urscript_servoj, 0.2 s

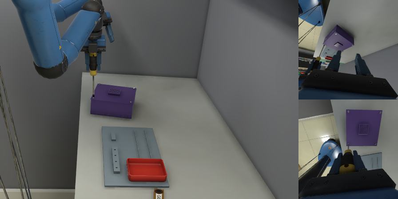R joints -43 18 99 -1 -109 156, 431 110 213, 11 9 -99, 92 -39 7, 31. L joints 27 32 74 39 -113 -101, 587 329 247, 11 -59 -80, 99 7 9, 44. Torso joints 842. Base. Camera -185 -1236 735, 51 76 -40, 85 -51 11
servoj([-0.7516, 0.3158, 1.7281, -0.0090, -1.9027, 2.7167]) # right
rq_move(170) # right
servoj([0.4684, 0.5661, 1.2985, 0.6732, -1.9697, -1.7620]) # left
rq_move(135) # left
set_torso([0.842])
set_base([0.000, 0.000, 0.0000])

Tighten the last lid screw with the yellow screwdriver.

servoj([-0.7490, 0.3189, 1.7205, -0.0067, -1.9029, 2.9267]) # right
rq_move(255) # right
set_base([0.000, 0.000, 0.0001])
